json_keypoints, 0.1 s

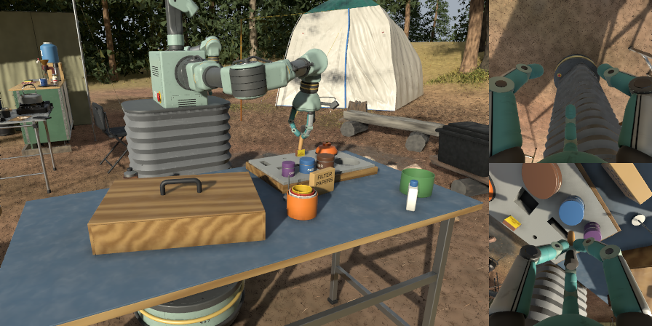R 342 -445 179, 0 18 -98, -93 -35 -6, 9, tips 0 -11 146, 11 6 146, -11 7 145. L 303 385 241, 0 1 -100, 96 -28 0, 85, tips 0 51 147, 44 -26 146, -44 -25 147. Base. Camera -294 -1436 462, 37 87 -32, 92 -39 -2
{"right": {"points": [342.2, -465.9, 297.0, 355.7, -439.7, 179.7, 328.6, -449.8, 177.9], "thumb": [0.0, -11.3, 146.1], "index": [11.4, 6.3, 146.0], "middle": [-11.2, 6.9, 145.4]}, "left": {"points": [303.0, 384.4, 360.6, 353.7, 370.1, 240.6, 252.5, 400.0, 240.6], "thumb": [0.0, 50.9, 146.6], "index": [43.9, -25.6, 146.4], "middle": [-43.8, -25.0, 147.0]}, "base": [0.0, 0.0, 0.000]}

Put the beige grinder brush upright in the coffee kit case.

{"right": {"points": [355.9, -403.4, 295.1, 363.9, -370.1, 179.6, 345.7, -378.1, 177.8], "thumb": [0.0, -1.6, 141.1], "index": [-1.6, -0.8, 138.2], "middle": [1.2, 0.6, 138.0]}, "left": {"points": [303.0, 384.3, 360.6, 354.0, 369.9, 240.6, 252.3, 400.0, 240.6], "thumb": [0.0, 51.4, 146.6], "index": [44.2, -25.9, 146.4], "middle": [-44.2, -25.1, 147.0]}, "base": [0.0, -0.1, 0.000]}
